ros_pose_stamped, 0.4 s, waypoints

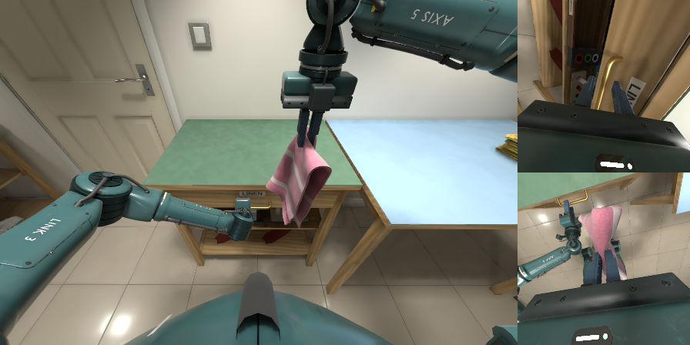R 431 -96 400, -1 0 -100, 0 -100 0, 9. L 540 52 33, 77 1 -64, 64 1 77, 32. Base. Head 0 41. Camera 113 0 592, 75 0 -66, 0 -100 0
right_pose: {position: {x: 0.4313, y: -0.0962, z: 0.4004}, orientation: {x: -1.000, y: 0.002, z: 0.003, w: 0.002}}
right_gripper: {position: 0.0086}
left_pose: {position: {x: 0.5404, y: 0.0515, z: 0.0331}, orientation: {x: 0.638, y: 0.644, z: 0.301, w: 0.298}}
left_gripper: {position: 0.0317}
base: {forward: 0.0000, left: 0.0000, turn_left: 0.000}
head: {pan: -0.002, tilt: 0.721}

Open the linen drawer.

right_pose: {position: {x: 0.4313, y: -0.0962, z: 0.4007}, orientation: {x: -1.000, y: 0.002, z: 0.003, w: 0.002}}
right_gripper: {position: 0.0047}
left_pose: {position: {x: 0.5542, y: 0.0513, z: 0.0232}, orientation: {x: 0.638, y: 0.643, z: 0.300, w: 0.299}}
base: {forward: 0.0001, left: 0.0000, turn_left: 0.000}
